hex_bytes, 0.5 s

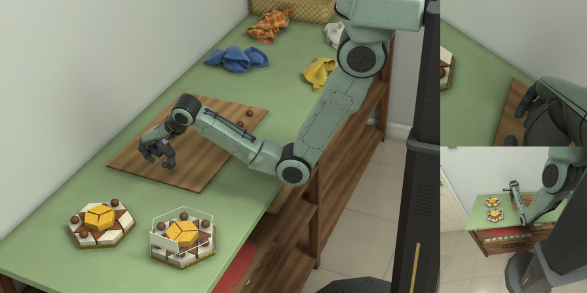R -282 1143 1520, -1 100 0, -81 -1 59, 18, tips 23 30 129, 23 82 130, 8 52 89, -13 49 79. Base. Camera 1996, -5 58 81, 100 8 0

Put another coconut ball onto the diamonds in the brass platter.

26870880A7FD80B8F1D68800800800800800800800800800800800800800800800
